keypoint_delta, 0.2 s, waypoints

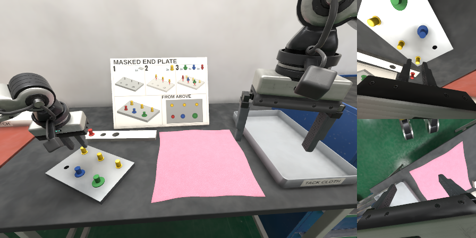R 177 185 229, 0 100 0, -97 0 24, 110. L -308 315 362, -7 94 33, -97 0 -23, 27. Base. Camera 1215, 0 53 85, 100 0 0

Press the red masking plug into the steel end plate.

R500500500 L485500550500500501500500501 B500500500
